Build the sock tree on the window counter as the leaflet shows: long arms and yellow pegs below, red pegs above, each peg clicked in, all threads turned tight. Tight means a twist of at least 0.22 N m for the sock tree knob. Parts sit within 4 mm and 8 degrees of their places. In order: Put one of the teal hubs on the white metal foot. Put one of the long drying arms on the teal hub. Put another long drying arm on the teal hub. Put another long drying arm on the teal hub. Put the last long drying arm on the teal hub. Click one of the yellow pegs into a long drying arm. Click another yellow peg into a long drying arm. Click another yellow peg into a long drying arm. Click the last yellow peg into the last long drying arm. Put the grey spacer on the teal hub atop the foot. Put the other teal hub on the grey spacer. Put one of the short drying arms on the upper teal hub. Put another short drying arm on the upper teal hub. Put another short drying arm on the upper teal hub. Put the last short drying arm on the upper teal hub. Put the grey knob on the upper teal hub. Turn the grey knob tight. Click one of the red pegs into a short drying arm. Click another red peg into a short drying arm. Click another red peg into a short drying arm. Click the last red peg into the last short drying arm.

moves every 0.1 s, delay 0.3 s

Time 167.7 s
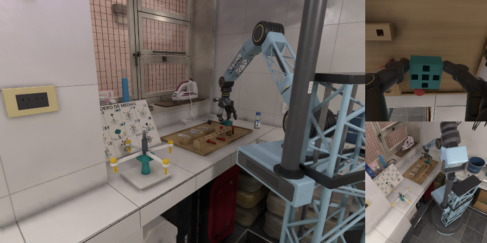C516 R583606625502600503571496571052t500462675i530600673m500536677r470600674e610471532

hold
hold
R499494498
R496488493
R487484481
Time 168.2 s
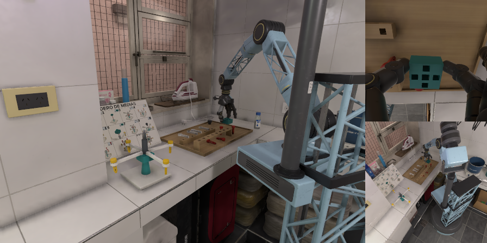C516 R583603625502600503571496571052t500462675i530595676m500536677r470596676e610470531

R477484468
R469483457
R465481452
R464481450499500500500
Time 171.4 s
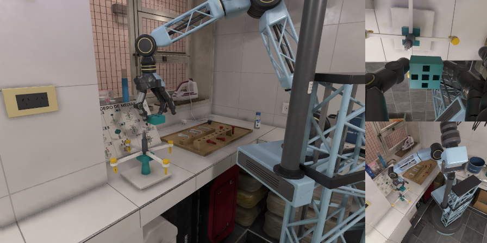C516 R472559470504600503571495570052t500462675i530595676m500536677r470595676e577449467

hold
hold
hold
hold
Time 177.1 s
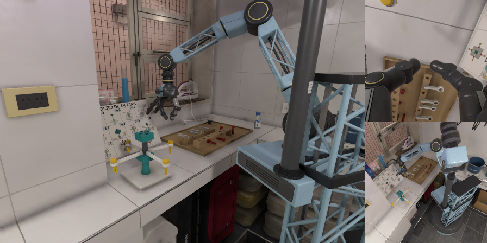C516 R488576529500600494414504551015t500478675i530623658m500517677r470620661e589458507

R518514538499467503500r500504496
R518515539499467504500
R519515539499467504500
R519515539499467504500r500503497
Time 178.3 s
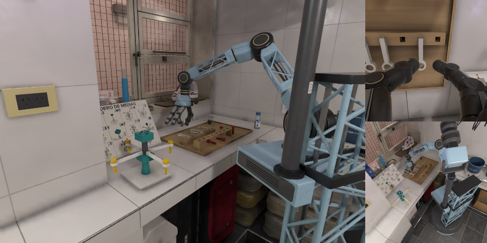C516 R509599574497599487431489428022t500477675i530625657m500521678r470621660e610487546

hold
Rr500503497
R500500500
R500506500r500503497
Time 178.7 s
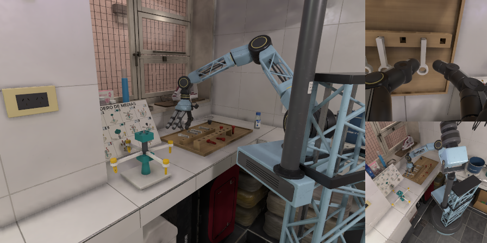C516 R509604574497599488432489428022t500477675i530624657m500521678r470619662e610489548

R500514501501500500500r500507494
R500522501502500501500
R500526501502500501500t500501500m500499500
R501522501t500504500m500495500
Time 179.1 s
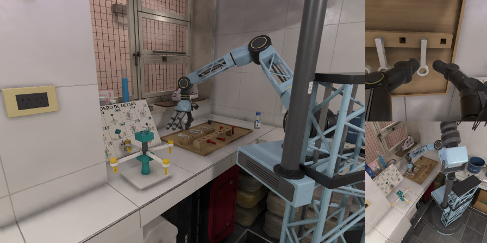C516 R509606574497599488432489428022t500477675i530624657m500521678r470617663e609489548

R500515501e498508505
R500507500t500504500m500495500e500505503
Rt500504500m500495500e501501501
Rt500504500m500495500
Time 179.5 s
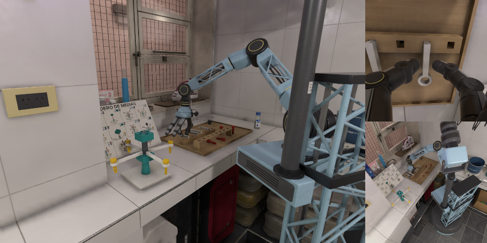C516 R509616575497599490432490427018t500478675i530624657m500519678r470625657e607493550

Rt500504500m500495500
Rt500499500m500499500
R500499500t500505498i500497502m500490496r500498501
R500496500t500511495i500493506m500481491r500495504
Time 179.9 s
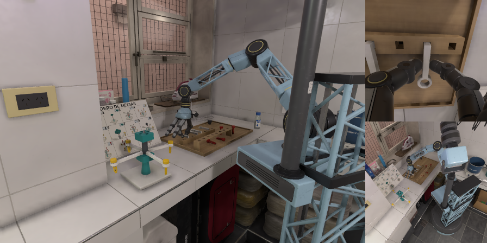C516 R509617575497599490432490427009t500482676i530624657m500514678r470625657e607494551

R499491500t500517493i500492506m500475487r500492506
R499483500i500492506r500492506
R499476500i500492506r500492506
R500472500i500492505m500476488r500492505
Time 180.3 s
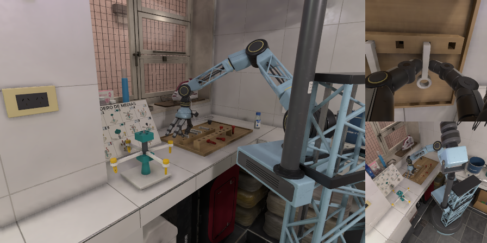C516 R509616575497599490432490427006t500483675i530620660m500512677r470621660e607493550

R500472501i500492505r500492505
R500479501i500492505r500492505e505493495
R500487500i500493504r500492505e503497498
Ri500493504r500492504e501498499
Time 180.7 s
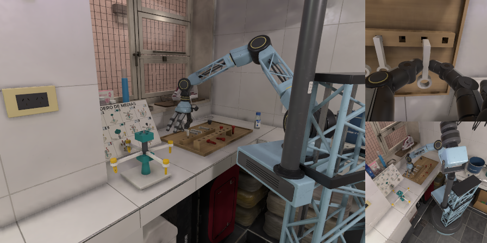C516 R508606575496599490432490427005t500484675i530611667m500512677r470611667e609489548

R500498499i500493504r500492504
Ri500494503r500493504
Ri500494503
R501499500i500495503r500496503
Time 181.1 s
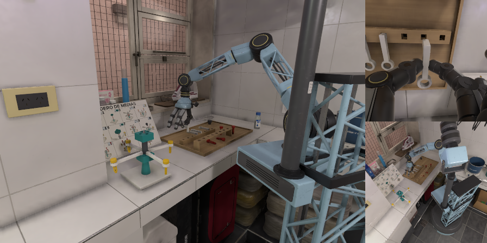C516 R508601575497599490432490427005t500484675i530602672m500512677r470602672e610487546

R500494499
R498488495501502500500
R494483484501507499500
R490481472501512499500
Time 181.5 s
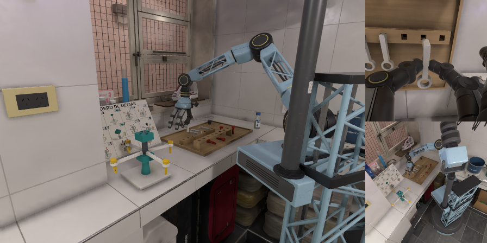C516 R509601575497599490432490427005t500484675i530596676m500512677r470596676e610486546

R486477461501518499500e491473474
R484474453501522499500e489470468
R482472448501523499500e486468463
R481471446501524499500e485468460
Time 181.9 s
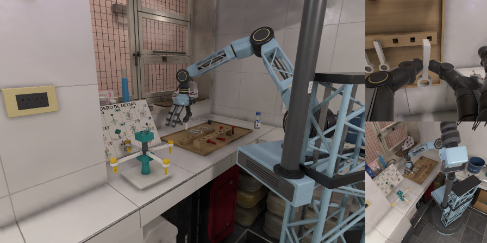C516 R505593567497600492423492437005t500484675i530594677m500512677r470595677e608480540

R481472446501525499500e485470459
R481474445501525499500e485474459
R480475444501525499500
R480477444500525500500
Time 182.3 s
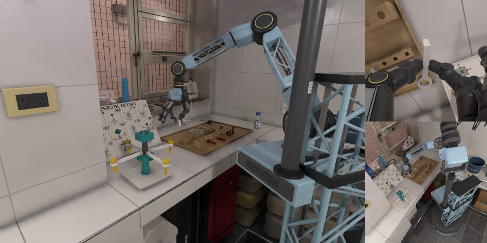C516 R497581544496600496405494468005t500484675i530594677m500512677r470595677e603466525

R480479443500525500500
R480481443501526500500
R480483442501526501500
R480485441501526501500
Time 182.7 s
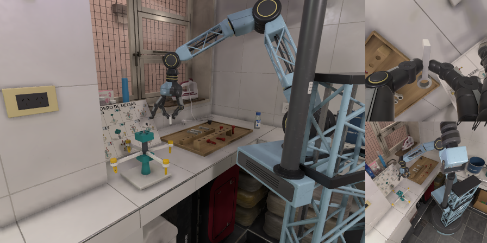C516 R489571520496600499400496505005t500484675i530594677m500512677r470595677e597456506

R480486443501525501500
R480488446501524502500e486496476
R484493454500521502500
R488498465500516502500
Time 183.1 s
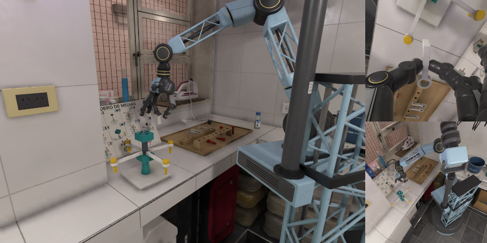C516 R480564495495600503410495543005t500484675i530594677m500512677r470595677e590450490

R493506480500509501500
R497510491
R500508499499501500500
hold
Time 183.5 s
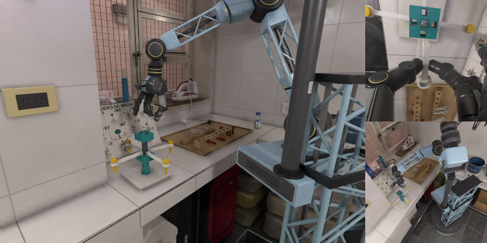C516 R474562477494600506425492566005t500484675i530594677m500512677r470595677e585449481

hold
hold
R501504500
R501507499
R501507499500500501500
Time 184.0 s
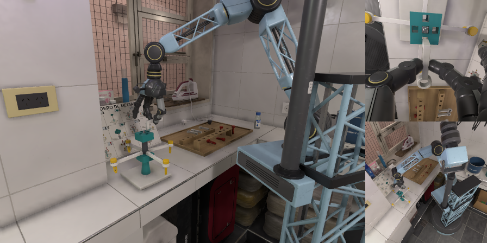C516 R473565476495600505427493568005t500484675i530594677m500512677r470595677e583450481

R500506500
R501506501
R500507500
R500509500
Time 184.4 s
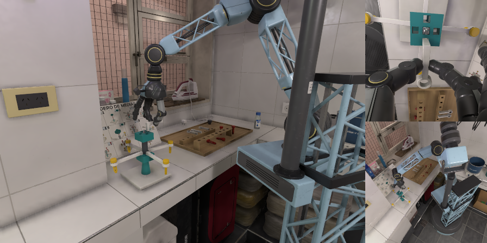C516 R473567476494600505427492567005t500484675i530594677m500512677r470595677e582450481

R500511500
R501512500
R501510500
R500505500
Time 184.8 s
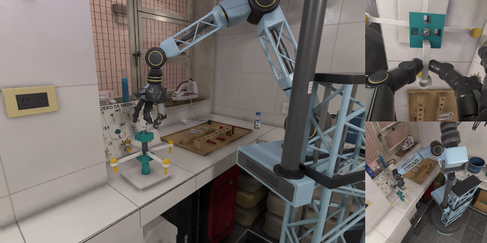C516 R474570476494600505427492567005t500484675i530594677m500512677r470595677e581450482

R500502500
hold
hold
R500499500t500512495m500482492
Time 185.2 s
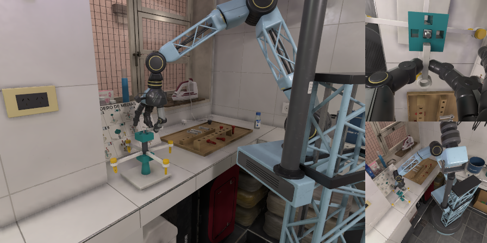C516 R474574476494600505427492568005t500484675i530594677m500512677r470595677e579451483

R500498500t500504499m500494498
Rt500499500m500501500
hold
Rt500499500
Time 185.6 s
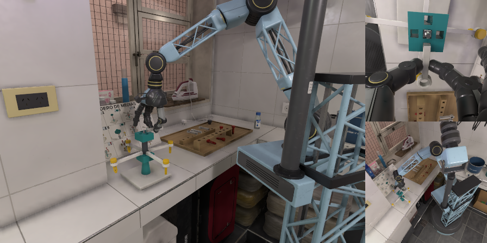C516 R473574476494600505427492568005t500484675i530594677m500512677r470595677e579451483

R501499500m500500499
R501494500t500497499m500502499
R501486502t500493500i500510495m500507500r500510495
R504476509500497500500t500492500i500517491m500508500r500517491
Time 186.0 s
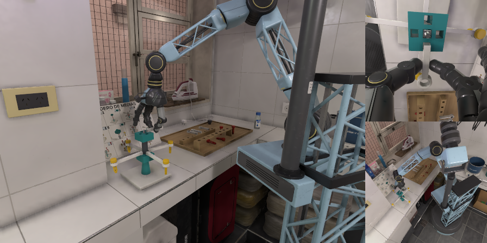C516 R473574476494600505427492568009t500482676i530594677m500514678r470595677e580451483

R510471518499494499500t500496501i500517490m500506501r500521487
R518481534499490499500i500516489r500517488
R525496548499485499500t500501500i500514490r500510492e524497516
R529506556498483499500t500501500i500512491r500509492
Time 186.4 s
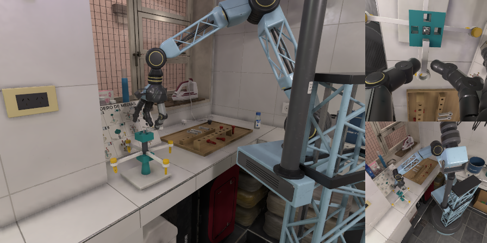C516 R474569478494600505425492566019t500477675i530602673m500519678r470603673e583450482

R530509557498482499500r500509492
R529510555499482499500i500503497r500509492
R528509555499483500500
R529510556499483500500i500501499r500505496
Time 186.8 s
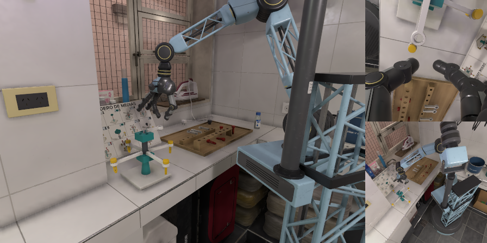C516 R484565496494600502414494550023t500476676i530621660m500522678r470617663e593448487

R530511556499482500500i500504496r500503497
R529512555499482500500r500501499e520511532
R529512555499483500500i500504497e520514534
R529513555499483500500
